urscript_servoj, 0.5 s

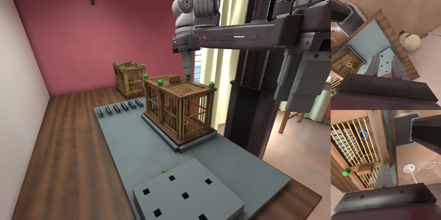R joints -27 -3 61 108 43 13 -105, 276 -37 1018, 0 17 -99, -100 -1 0, 0. L joints 26 19 32 105 0 24 -72, 366 340 1045, 1 0 -100, 71 71 0, 34. Torso joints 856. Base. Camera 650 434 1137, -45 -79 -43, -86 51 -3
servoj([-0.4791, -0.0536, 1.0690, 1.8824, 0.7565, 0.2270, -1.8352]) # right
rq_move(255) # right
servoj([0.4598, 0.3306, 0.5640, 1.8262, 0.0046, 0.4147, -1.2480]) # left
rq_move(161) # left
set_torso([0.856])
set_base([0.000, 0.000, 0.0000])

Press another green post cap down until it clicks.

servoj([-0.4796, -0.0467, 1.1083, 1.8448, 0.7770, 0.2224, -1.8551]) # right
servoj([0.4590, 0.3316, 0.5625, 1.8244, 0.0040, 0.4178, -1.2468]) # left
set_base([0.000, 0.000, 0.0001])
